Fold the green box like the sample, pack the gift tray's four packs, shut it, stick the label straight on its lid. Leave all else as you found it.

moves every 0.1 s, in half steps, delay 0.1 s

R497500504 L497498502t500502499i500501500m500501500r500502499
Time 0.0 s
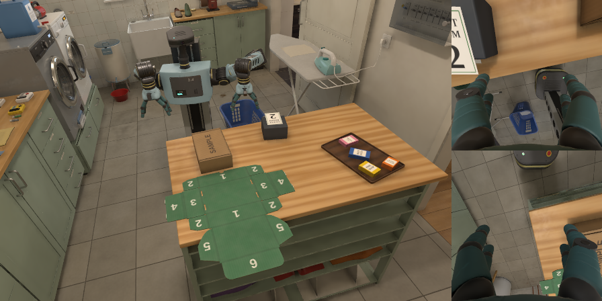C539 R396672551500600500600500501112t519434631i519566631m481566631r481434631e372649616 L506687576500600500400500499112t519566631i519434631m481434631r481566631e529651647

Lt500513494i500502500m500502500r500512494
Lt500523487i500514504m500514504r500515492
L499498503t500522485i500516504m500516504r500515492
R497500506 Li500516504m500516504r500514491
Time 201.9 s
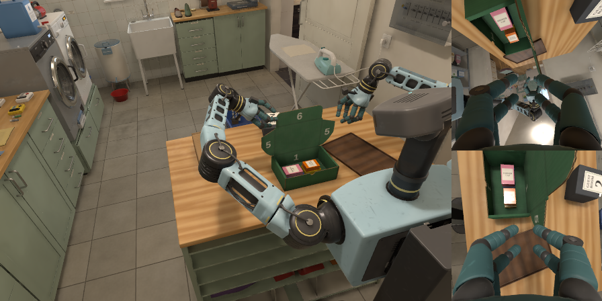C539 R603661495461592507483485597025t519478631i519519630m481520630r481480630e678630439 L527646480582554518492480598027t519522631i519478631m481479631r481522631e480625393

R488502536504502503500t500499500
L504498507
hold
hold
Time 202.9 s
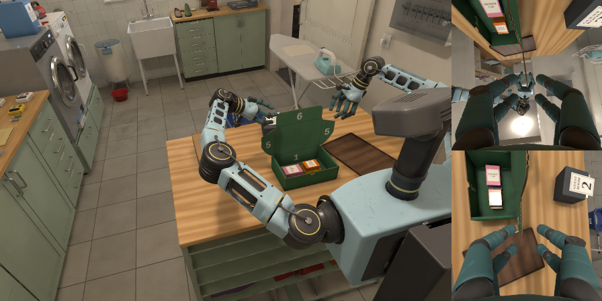C539 R600661504460591510484483597031t519476631i519523631m481524631r481476631e672630442 L528647485584547526477488597027t519522631i519478631m481479631r481522631e480627394

hold
hold
hold
L514506501499498498500t500496500i500505500m500504500r500495500
L531516506496498497500
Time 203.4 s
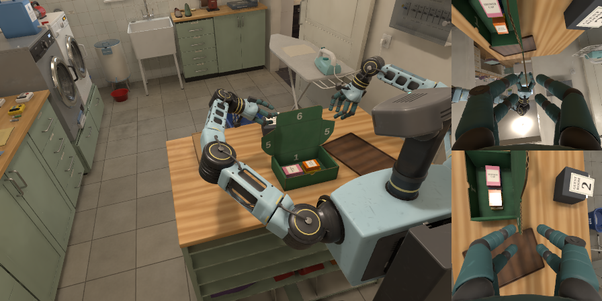C539 R600661504460591510484483597031t519476631i519523631m481524631r481476631e672630442 L528647486584547526477488596026t519521631i519479631m481479631r481521631e480627394

L548526512t500496500i500505500m500505500r500495500e518500520
Re496494500 L559532515t500496500i500505500m500504500r500495500
L559530515t500496500i500505500m500504500r500495500
L550524511t500496500i500505500m500504500r500495500
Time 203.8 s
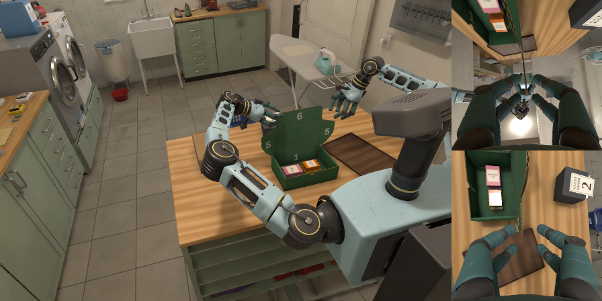C539 R600661504460591510484483597031t519476631i519523631m481524631r481476631e672629442 L536652488585547526476490597014t519516631i519485631m481484631r481515631e483627397

L531514506t500496500i500505500m500504500r500495500
L514506501503500501500t500496500i500505500m500504500r500495500
L507502496511500503500t500496500i500505500m500504500r500495500
L504502491524500507500t500496500i500501500m500504500r500499500
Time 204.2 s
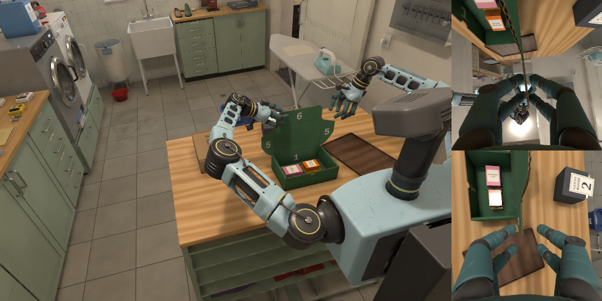C539 R600661504460591510484483597031t519476631i519523631m481524631r481476631e672629442 L540654489584547527476488596005t519511631i519489632m481489631r481510631e483628398

L506504485544500512500t500496500m500499500r500500499
L505506481562500516500t500496500i500500499m500499500r500500499
L504510479577500519500t500496500m500498500
L504516479585500521500t500498499i500508497m500506498r500492497
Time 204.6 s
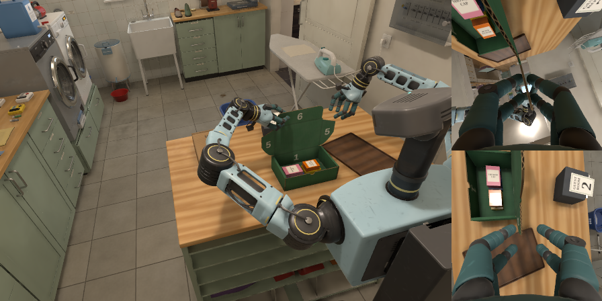C539 R600661504460591510484483597031t519476631i519523631m481524631r481476631e672629442 L541654488581544538477465591003t519507631i519487632m481489631r481514632e479628393

L504524479591500523500t500496497i500515494m500512495r500484494
L505530484596500524500t500493495i500522490m500518492r500477490
L503538489599500525500i500522490r500476489
L502542492599500525500t500493496i500519491m500508496r500478490
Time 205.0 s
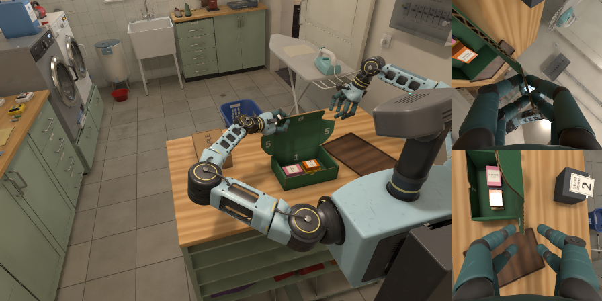C539 R600661503460591510484482597031t519476631i519523631m481524631r481476631e672629442 L541657485577530557484423562000t519505629i519490631m481499627r481513632e471636384

L500540496586500523500i500517492r500479491
L500536496571500520500i500515493
L499534498559500515500t500491496
L500532500556500514500
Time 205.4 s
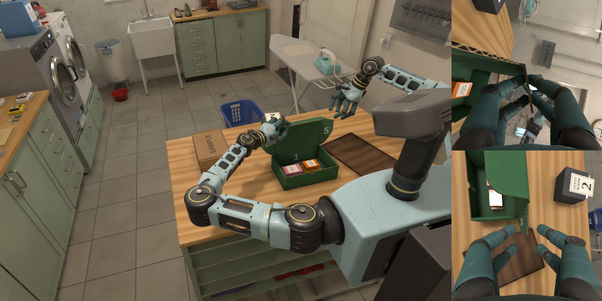C539 R600661503460591510484483597031t519476631i519523631m481524631r481476631e672629442 L542661484575510565495402520000t519507630i519493630m481498627r481512631e468653379

L499536503563500515500i500513494r500482492
L499540507573498516500
L498538508568498515500e546616497
L496534509555496513500i500511495m500510495e544590501
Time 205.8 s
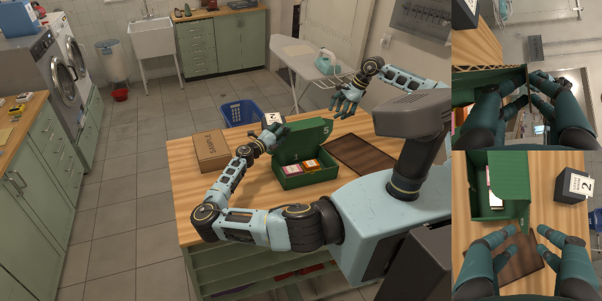C539 R600661503460591510484482597031t519476631i519523631m481524631r481476631e672629442 L541665485575492565504401484000t519508630i519494630m481497628r481511631e471670378

L497524506536498507500e531556501
hold
Li500509496r500483493
hold
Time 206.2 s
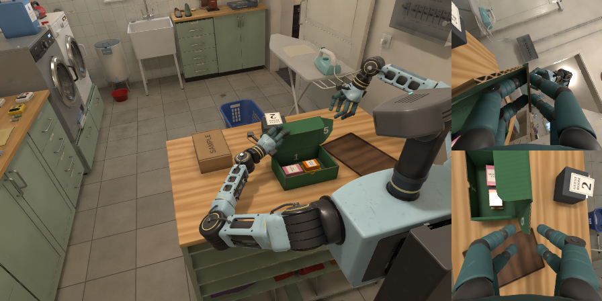C539 R600661503460591510484483597031t519476631i519523631m481524631r481476631e672629442 L541668485575482563509407463000t519509630i519494630m481497628r481511631e476681378

hold
hold
L503498496471500493500t500494498i500504498m500506497r500492497
L502486492445500487500t500500499i500500499m500501500r500500499
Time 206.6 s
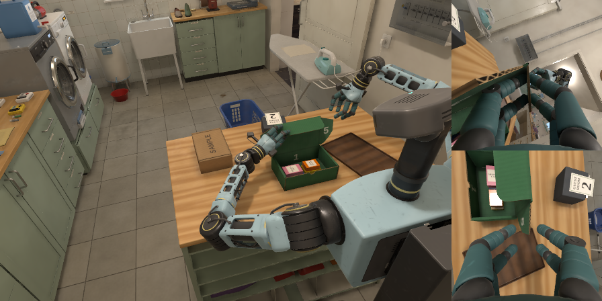C539 R600661503460591510484483597031t519476631i519523631m481524631r481476631e672629442 L541668485575483564508406466000t519509631i519494630m481497628r481511632e476680378

L501476486423500481500t500502500i500498500m500498500r500502500
L495468480415500479500t500504500i500495500m500496500r500504500
L486464467420498480500t500510500i500487501m500487501r500509499
L474462453431498483500t499515500i500484501m500483502r500513499
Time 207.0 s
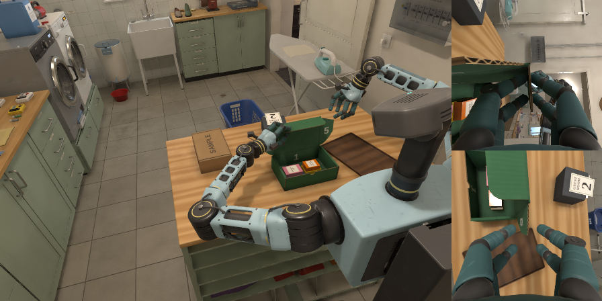C539 R600661504460591510484483597031t519476631i519523631m481524631r481476631e672629442 L542664483575501566499400502005t519513631i519491630m481494628r481516632e469666377

L454460446439498486500t499511500m500485502r500512498
L442458445444500486500t500505500i500492500m500490501r500505499
L434454452445500487500m500494501r500499500
L437454462449504492500t500499500i500498500
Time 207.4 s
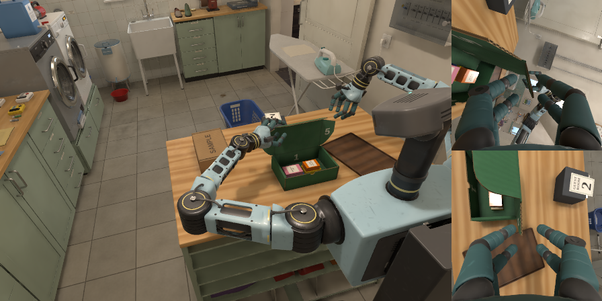C539 R600661503460591510484483597031t519476631i519523631m481524631r481476631e672629442 L533658474575518563490408539032t519525631i519477631m481478630r481526631e464647368

R502500499 L448466481477520513500
L460480497508540535500e511478540
L468490509531556551500e518482565
L470494512542564559500e525478578
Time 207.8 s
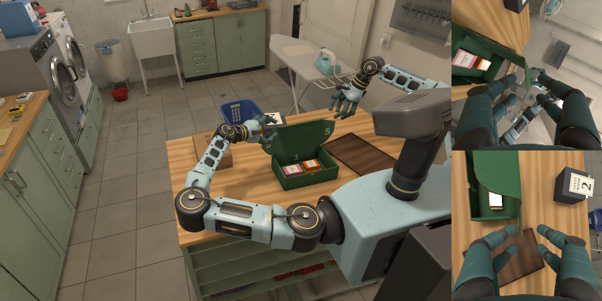C539 R600661503460591510484482597031t519476631i519523631m481524631r481476631e672629442 L526654472580530552504411545032t518524631i519476631m481476631r481524631e464643368

L473496513546568561500
L475496512548568561500
L475494512548568561500
L477496513548568561500
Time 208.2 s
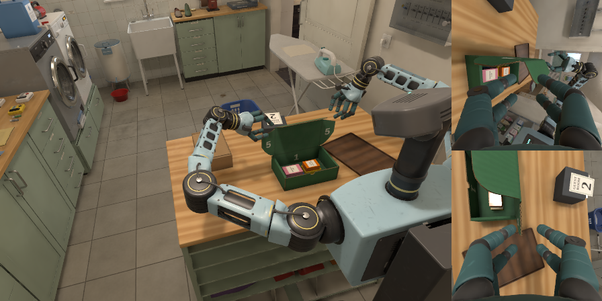C539 R600661504460591510484483597031t519476631i519523631m481524631r481476631e672629442 L521654475582549529550413507032t518524631i519476631m481476631r481524631e470639383

L480500513548568562500
L484504513548568562500
L489510513548568562500
L494514515548568562500
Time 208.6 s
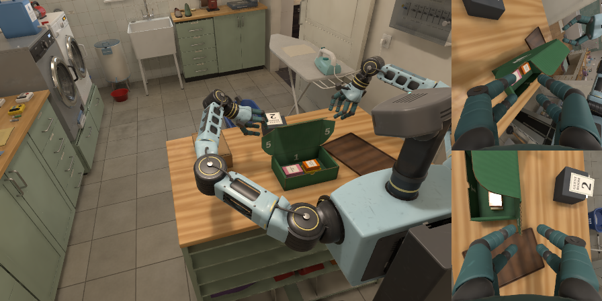C539 R600661504460591510484483597031t519476631i519523631m481524631r481476631e672629442 L517655477570570516570439463032t518524631i519476631m481476631r481524631e477634393

L497518515548568562500e538468536
L499520514548568562500
L499520514548568562500
L499520514546564561500
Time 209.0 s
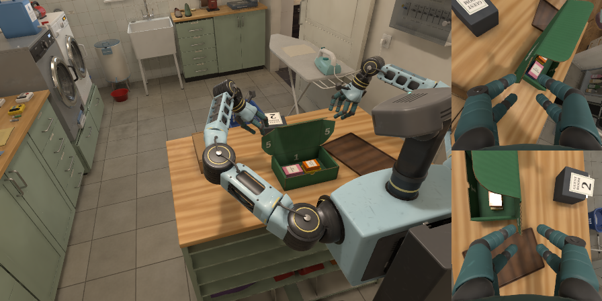C539 R600661504460591510484483597031t519476631i519523631m481524631r481476631e672629442 L516659480548586515563478425032t518524631i519476631m481476631r481524631e482630397

L499516510536552548500
L499510507527538535500
hold
L500502500508510510500
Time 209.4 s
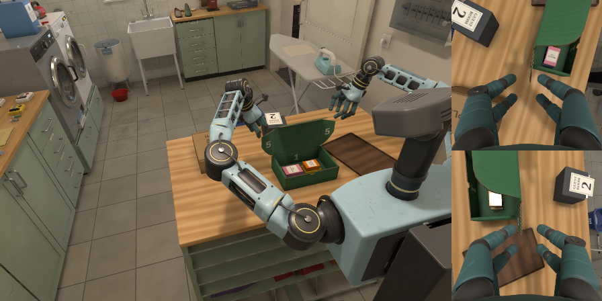C539 R600661504460591510484483597031t519476631i519523631m481524631r481476631e672629442 L516661482533592520546503411032t518524631i519476631m481476631r481524631e482628397

hold
hold
hold
R493520492500502500500t500506500i500495500m500494500r500505500 L511520496505504502500t500495500i500505500m500505500r500495500
R486544487500504500500 L523544496511508503500
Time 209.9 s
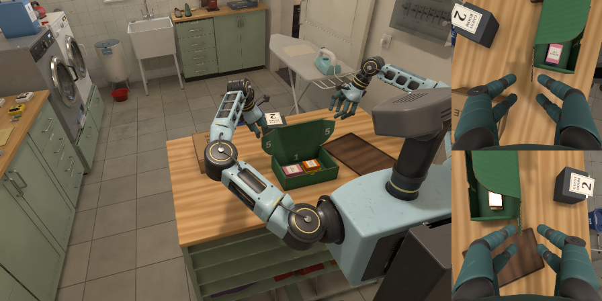C539 R600661504460591510484483597031t519476631i519523631m481524631r481476631e672629442 L515661482531593521543506410032t518524631i519476631m481476631r481524631e482628397

R476570486t500506500i500495500r500505500 L532572500r500495500
R469586485t500506500i500495500m500494500r500505500 L537586505507504501500t500495500i500505500m500505500r500495500
R467588486t500506500i500495500m500494500r500505500 L536588507i500505500m500505500r500495500
R471578489t500506500i500495500m500494500r500505500 L532578508t500496500r500495500
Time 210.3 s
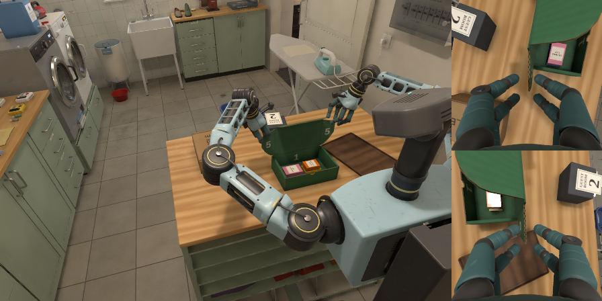C539 R596672502460591510486483597017t519484631i519517631m481517631r481482631e672634443 L520672483530592525540511409020t518518631i519482631m481482631r481518631e480633397

R479552491t500506500i500495500m500494500r500505500 L523552503t500495500i500505500m500505500r500495500
R489528492t500506500i500495500m500494500r500505500 L511528499i500505500m500505500r500495500
R497508495500500500500t500504500i500495500m500494500r500505500 Lt500495500m500505500r500495500
R500502496498502501500t500499500i500495500m500494500r500505500 L503502496500498500500t500495500i500505500m500505500r500495500
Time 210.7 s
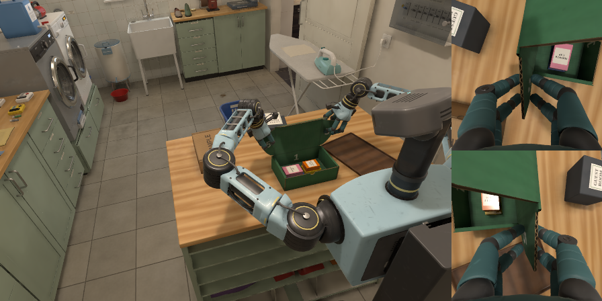C539 R593681501460591510486483597004t518491632i519512631m481510631r481488631e672636444 L524681484530592525540512409009t518512631i519487631m481488631r481512631e480636398

R500500496495510498500i500495500m500499500r500505500 L503500496496492497500t500495500i500505500m500505500r500495500
R501500493489520497500i500495500r500505500 L503498494491482496500t500495500m500505500r500495500e506488503
R501500486480536497500t500505498i500496498m500494497r500504498 L507498487483466491500t500499500i500505500m500502500r500499500
R500498479472550499500t500510497i500490495m500486494r500510495e493484499 L509498483477452488500t500497499i500504498m500505498r500495498
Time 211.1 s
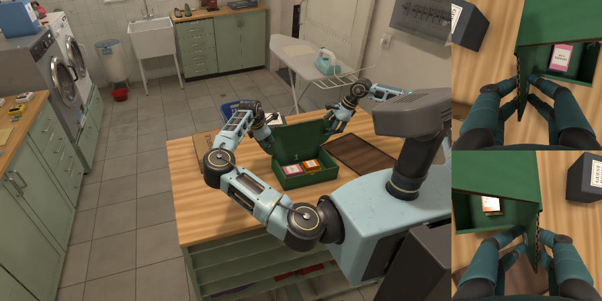C539 R593681500461592510490485598002t518490632i519508632m481509632r481492632e671636444 L524681483530592524543509410001t518508631i519491631m481491631r481508631e480636398

R499498473464562502500t500514494i500484491m500479490r500516491 L514498481473442481500t500492495i500511494m500513493r500489494
R496498472460570506500i500483490m500478488r500518490 L516500480471434477500t500487493i500516491m500520489r500482490
R492498470460574511500t500513494m500479489r500517491 L519500480474432471500t500487493i500516491
R491498471461576517500 L521498479477430467500
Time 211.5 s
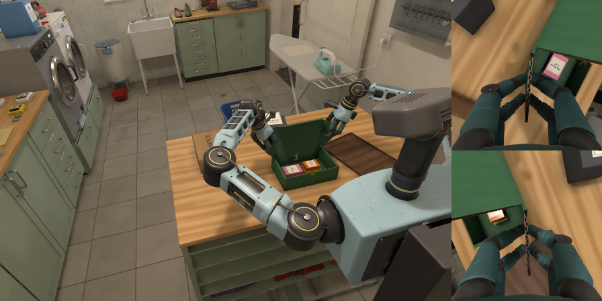C539 R593681497463593505521503598000t518492631i519506630m481507631r481494630e671634444 L526681481532592521568493427000t518508631i519494630m481492631r481506630e480634397

R486498471464576522500 L522500483482430464500i500515492
R484500472465576528500i500484491 L523500485486428462500
R482500476470576533500 L525500488489428460500
R480500477477578536500 L526500490495428459500
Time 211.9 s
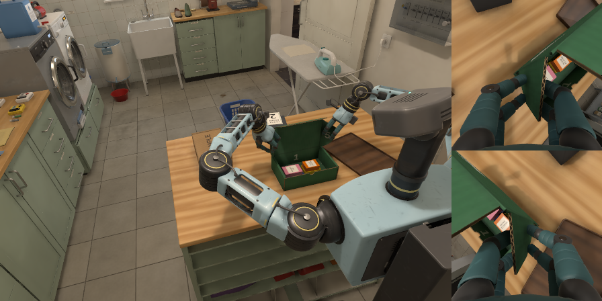C539 R591681493455589504557526578000t518492631i519506630m481507631r481493631e675634442 L529681478540588525587472459000t518508631i519494630m481493630r481507631e477635394

R478502478487580535500e544496473 L528502489505426468500
R479504475500580530500e540488473 L529504486512426477500m500517492r500482490
R487510468519560526500t500514493i500486493m500482491e544490468 L524510477528444489500
R496518463537536525500e549504466 L519518469545466498500i500513494m500516492r500481490
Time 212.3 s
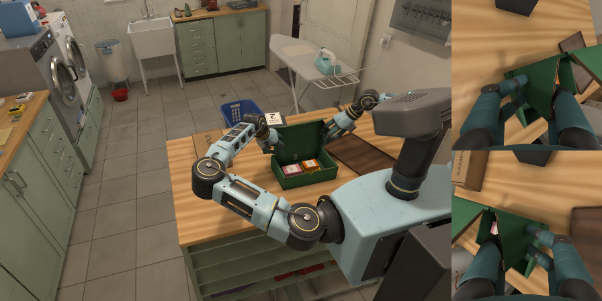C539 R587682490445580523580543541000t518491632i519505629m481506630r481492631e684634437 L534682477539580545590456500000t518509631i519495629m481493630r481508631e472634386

R503526460552516524500 L515526462558486505500
R506530458558504522500 L514530460561496507500
R505532460559498520500t500516492i500488495r500519489 L514532463562502509500i500511495
R507532467554492515500 L510530469556506510500
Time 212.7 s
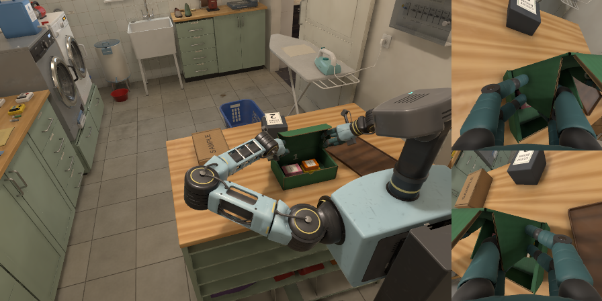C539 R587685485441564550581539544000t518490632i519505629m481506630r481492631e692639432 L535686472531564571592460496000t518510631i519495629m481493630r481508631e467639377

R508522477542484509500 L505522476541516512500
R509514488528478501500 L498512485524522514500e490510474
R508506493514480497500 L497504490511520512500
hold
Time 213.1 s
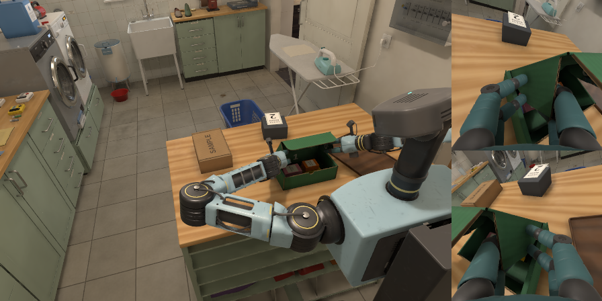C539 R588688482436550558576530558000t518491631i519506630m481506630r481492631e696643428 L536689469533550580593469481000t518509631i519494630m481493630r481508631e465644372

hold
hold
hold
hold
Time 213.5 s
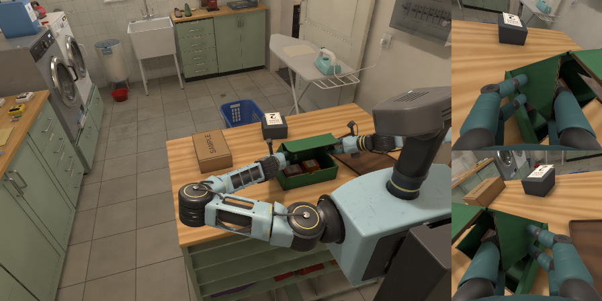C539 R589689481435550557574528561000t518491631i519506630m481507630r481492631e696643428 L536689469534550580593472478000t518509631i519494630m481493630r481508631e465643372

Rt500508496i500493497m500491496r500510495
Rt500501500i500501500m500499500r500499500 Lm500516493r500480489
Rt500498500i500502500m500502500r500498500
Rt500496500i500504500m500504500r500496500
Rt500490499i500510500m500511500r500490499
Rt500478499i500525500m500525500r500478499
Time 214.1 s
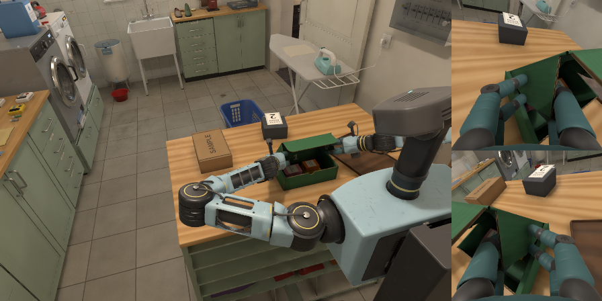C539 R588689481434550556573529562005t518488632i519509630m481510631r481488632e696643428 L536689469534550580593472478000t518509631i519494630m481493630r481508631e465643372

Rt500482500i500528500m500527499r500481500
Ri500517501m500518500r500488500
Rt500497500i500505501m500505500
Rm500498501
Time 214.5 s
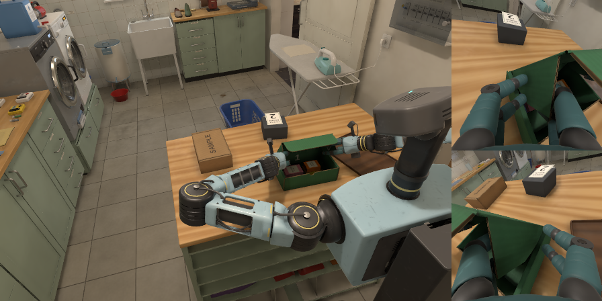C539 R589689481433549556573529562049t518469631i519534631m481534631r481470631e696643428 L536689469534550579593472477000t518509631i519494629m481493630r481508631e465643372

Ri500498500m500497500
R501500497
hold
Ri500499500m500499500 Lt500485492i500511495m500515493r500480488
R502498495
R503498489500498500500
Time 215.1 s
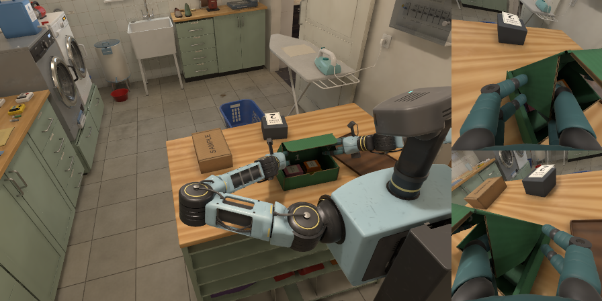C539 R589689481433550556573529562046t518469631i519531631m481531631r481469631e696643428 L536689469534550579593472478000t518509631i519494629m481493630r481507631e465643372

R506498478500494500500
R512500464500488500500
R520500450500476500500
R525502438499460498500
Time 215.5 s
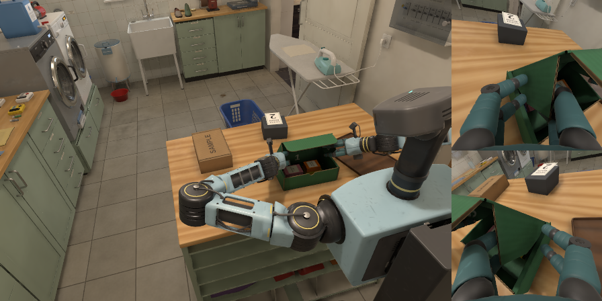C539 R590689476430550552569529566046t518469631i519531631m481531631r481469631e699644424 L536689469534550579593472477000t518509631i519494629m481493630r481508631e465643372

R530500435499450498500e539492442
R537492456500452500500e535504444
R543484478502460503500
R547478494500464504500
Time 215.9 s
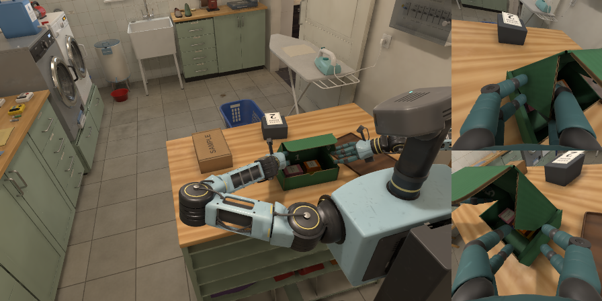C539 R595689469422552535554528580046t518469631i519531631m481531631r481469631e704643417 L536689469534550579593472477000t518509631i519494629m481493630r481508631e465643372

R550478500500464504500
R541468500486482503500
R525458500463510500500 Li500510496m500514494r500479488
R511450499443534493500
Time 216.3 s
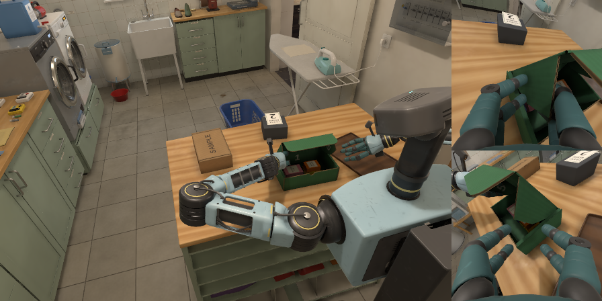C539 R603685468417552520542535584046t518469631i519531631m481531631r481469631e708646410 L536689469534550579593472477000t518509631i519494630m481493630r481507631e465643372

R504446500431550491500
R501446502427556488500
R502446503426560486500
R503446505424560487500
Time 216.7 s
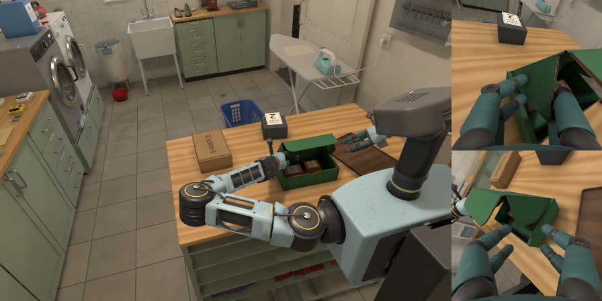C539 R604678469425563520562556555046t518469631i519531631m481531631r481469631e707643411 L536689469534550579593472478000t518509631i519494630m481493630r481507631e465643372

R502446503424560487500
R500446504424560487500
R499446503424560487500
R484448504424558487500e451436543
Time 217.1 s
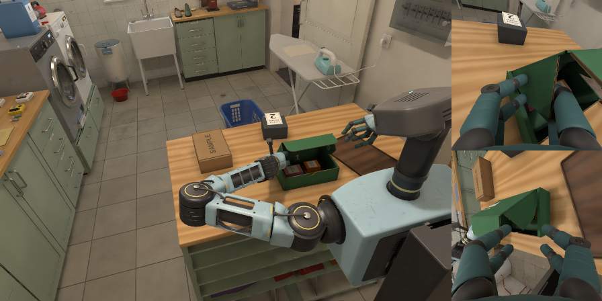C539 R605669470437576512577564499046t518469631i519531631m481531631r481469631e702635419 L536689469534550579593472478000t518509631i519494630m481493630r481507631e465643372

R458456507424558487500
R434462509424558487500
R419468511426558486500
R412470510427560488500
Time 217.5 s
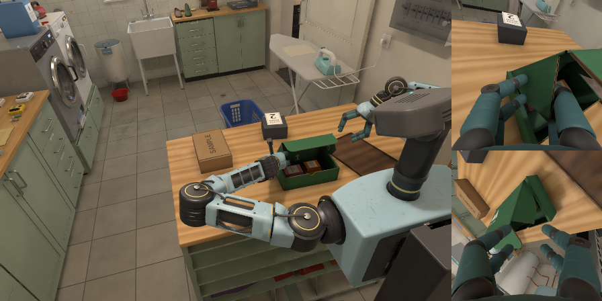C539 R597662471444583497572547449046t518469631i519531631m481531631r481469631e690623428 L536689469534550579593472478000t518509631i519494630m481493630r481507631e465643372

R410470511427560488500
R410470511425560489500 Lt501484491
R412472510425558489500
R404486508427556488500
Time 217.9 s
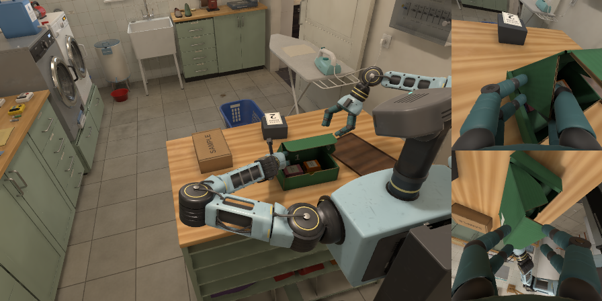C539 R582658473446582480551513415046t518469631i519531631m481531631r481469631e673617437 L536689469534550579593472478000t519509631i519494630m481493630r481507631e465643372

R393508500430554489500e392500537
R399520495441546492500
R420522492458536494500
R450516493476522498500
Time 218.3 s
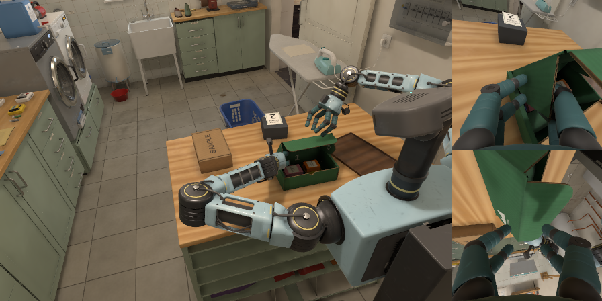C539 R566659473444576467527479406046t518469631i519531631m481531631r481469631e657618442 L536689469534550579593472478000t519509631i519494630m481493630r481507631e465643372

R477510497488512500500 Lm500513494
hold
hold
hold
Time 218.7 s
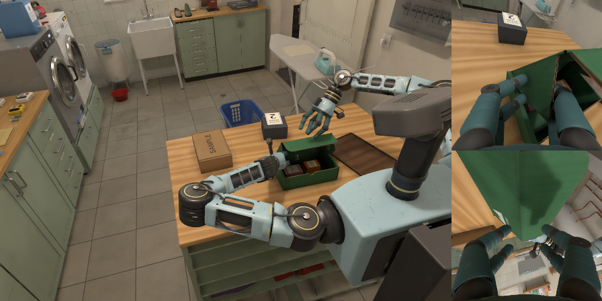C539 R563660473442574466522474406046t518469631i519531631m481531631r481469631e655618443 L536689469534550579593472477000t519509631i519494630m481493630r481507631e465643372

R501500497500502500500 Lt500485492i500509496m500513495
R502502495497506499500 Lt500493496i500505498m500506498r500490495
R505506493495508498500 Lt500501500i500499500m500499500r500501500
R505510493495508498500 Lt500502500i500498500m500498500r500502500
R505512493 Lt500503500i500495500m500496500r500504500
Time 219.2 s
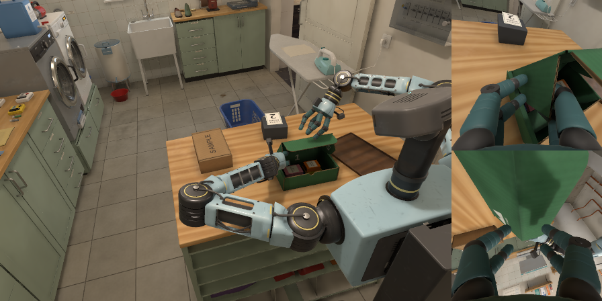C539 R563661472442574466519472406046t518469631i519531631m481531631r481469631e656619443 L536689469534550579593472477001t519511631i519494630m481492630r481509631e465643372

R503512494 L503498496t500510500i500487501m500487501r500512500
R503512494 Lt500511500i500487501m500485501r500512500
R503510494 L504498491t500507500m500487501r500509500
R502510495t500501500 L503498485500502500500m500496501
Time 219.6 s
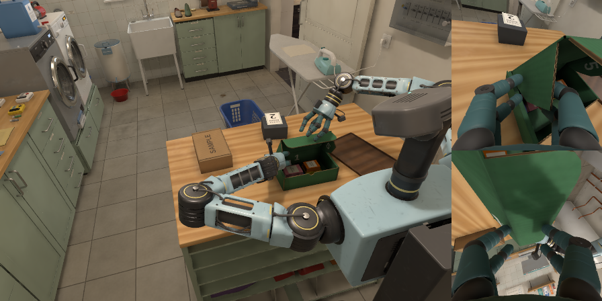C539 R564663471441574467518471406047t518468631i519531631m481531631r481469631e657619443 L536689469535550580593471477022t519521631i519482631m481480631r481519631e465643371

L504500470500508500500r500501500
R502506495t501501500 L502500455500516500500m500502500
R502504495501500502500 L504502441500530500500
R502504495503500501500 L504502434498542501500e492490440
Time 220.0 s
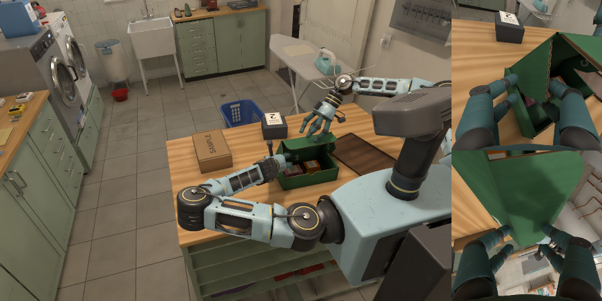C539 R564664471441574467518471406046t518469631i519531631m481531631r481469631e657619443 L536689465538550578592471474026t519521631i519479631m481478631r481521631e464644368

R502504495505500502500 L499498436500546500500e494490439
R502504492508500502500t500501500 L485490453502542499500
R502506492511500503500 L469482469503538496500
R502506492513500502500 L461480479501534497500
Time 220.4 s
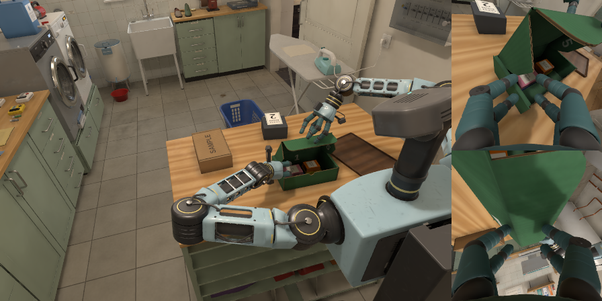C539 R564664471440574469518475405046t519469631i519531631m481531631r481469631e659619442 L535690454555551566583472452026t519521631i519479631m481479631r481521631e462643356

R504506491513500502500 L457478480501534497500
R505510488520500503500 L461478480500528500500
R505520481535500506500 L471476482497516506500
R506528478549500509500 L480478481492504511500
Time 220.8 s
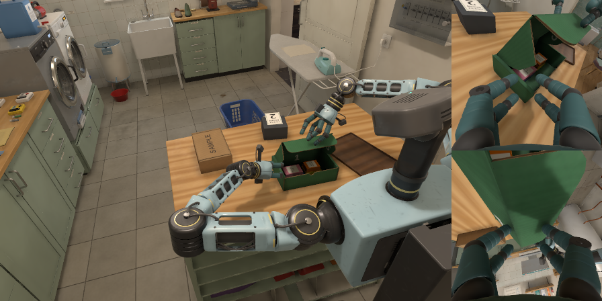C539 R564666470440576476518484403046t519469631i519532631m481531631r481469631e663617441 L528687451566551556574471439026t519521631i519479631m481479631r481521631e462646350

R507534476554500511500 L485480481489496518500
R506538478551500510500e532472471 L486484483487492518500
R504542486542498509500e518478479 L485484485488490520500
R503542494529498507500 L485484485487488518500
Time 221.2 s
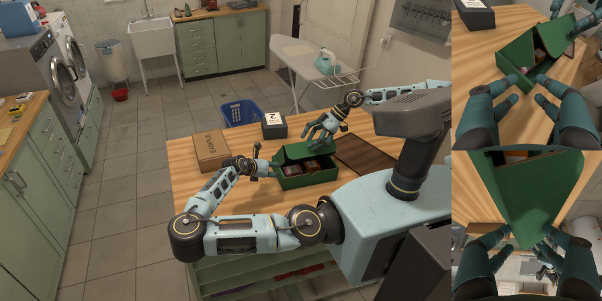C539 R564672467436576498518513402046t519469631i519532631m481531631r481469631e668613436 L525684448560559553577475442026t519521631i519479631m481479631r481521631e462645348

R501542502i500498500 L485484485486488519500
R502540503514500504500 L485484485487488521500
R503538494519500510500 L485484485487490521500
R507536484527498515500 L486484483488490520500
